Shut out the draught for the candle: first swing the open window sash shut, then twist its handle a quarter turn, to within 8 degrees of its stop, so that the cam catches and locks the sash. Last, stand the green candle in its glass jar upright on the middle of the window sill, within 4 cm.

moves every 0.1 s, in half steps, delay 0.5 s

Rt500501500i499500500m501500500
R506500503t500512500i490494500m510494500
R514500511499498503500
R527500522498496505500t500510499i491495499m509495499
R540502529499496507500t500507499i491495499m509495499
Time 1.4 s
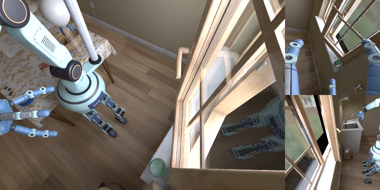C562 R426594286587541526530497405142t500418647i571541647m429541647e396554353

R549502533498494510500t500506500i490494500m510495500
R552500536498494513500t500505500i490494500m510494500
R551500537496492513500t500506500i489494500m511494500
R550500535496492513500t500507500i490494500m510494500
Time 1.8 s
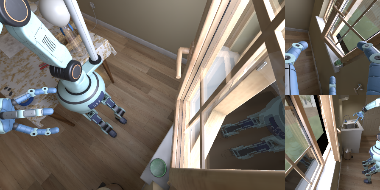C562 R428594288586543526530497405125t500429647i561535647m439535647e397554354

R551500532494490514500t500508500i490494500m510494500
R551500532492490515500t500509500i490494500m510494500
R551500532492490515500t500509500i490494500m510494500
R548500531491490514500t500509500i490494500m510494500
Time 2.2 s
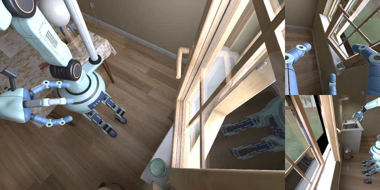C562 R440595297580551530536498407099t500438646i548528647m452528647e399553364

R544500529489490514500t500511500i489494500m510494500
R542500525487488514500t500512500i489494500m511494500
R540500524489488513500t500512500i489494500m511494500
R539498523488490511500t500512500i489494500m511494500
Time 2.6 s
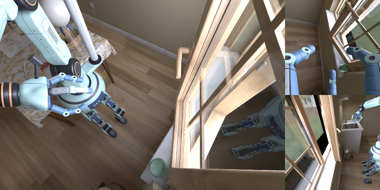C562 R451596304571562533543498410074t500449646i536521647m464521647e398553370

R538500521485490510500t500512500i489494500m511494500
R536500522485488510500t500512500i495497500m507496500
R533500521487488509500t500512500i495497500m505497500
R534500518486490507500t500512500m503498500
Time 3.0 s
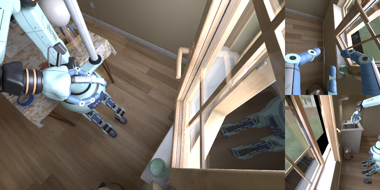C562 R461596310561572533551496414045t500463647i523513647m477514647e396552372

R532500517483490507500t500504498i491495496m508495496
R532498517483488507500t500513492i480488487m520488487
R532498517483488507500t500504498i495497497m505497497
R531500516482490505500t500510497i491495494m510495494
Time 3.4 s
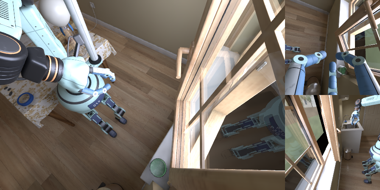C562 R469596314552580530559491420020t500479647i514508647m486508647e393552372

R528500515483490502500i490496494
R528500515483488502500t500501500i498500499m502500499
R527500513483488502500t500494503i506504504m494504504
R527500513484488499500t500498501i502502501m498502501
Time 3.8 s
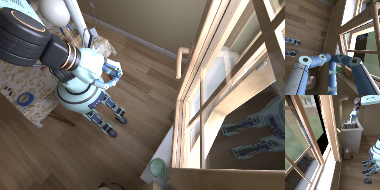C562 R475596318545586523567485427000t500489643i506501643m494501643e392552371

R526500511483488498500t500502500i497499499m503499499
R526500511483488498500t500500501i503502501m497502501
R526500511483488498500
R525502509482490496500i503503502m496503502
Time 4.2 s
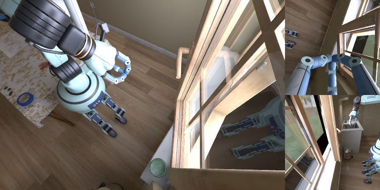C562 R482597321542590515573477436002t500489645i507503644m493503644e391552369

R522502509482490496500
R522500509484488495500
R524500508483488493500
R524500508483488493500
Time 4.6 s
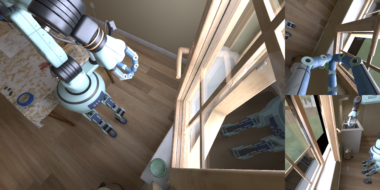C562 R487597323542591508578468446007t500488646i510505645m490505645e390552368

R522500507485488492500
R521502505486488491500
R525502505486488489500
R524500503484488490500
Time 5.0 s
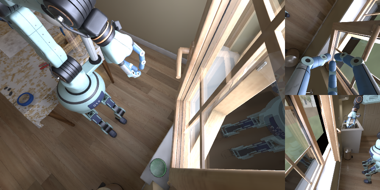C562 R492597325544590501581460456010t500488646i511507646m489507646e389552368

R523500501486488489500
R525500501487488489500
R522500500489490492500
R515502499492492493500
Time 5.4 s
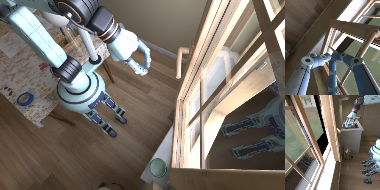C562 R497597326550586494581451469010t500488646i511507646m489507646e388552368

R509502500495496496500
hold
hold
R502500499
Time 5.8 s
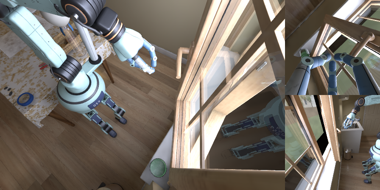C562 R503597326557581490580442483010t500488646i511507646m489507646e387552367

R510500497
R521500496
R535500493500498500500
R546502492
R547502491
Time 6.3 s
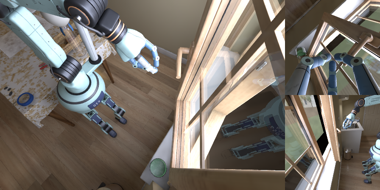C562 R505597326559580489579440486010t500488646i511507646m489507646e387552367

R542500494
R536500495499502498500
R534500496499504498500
R537500497498508496500
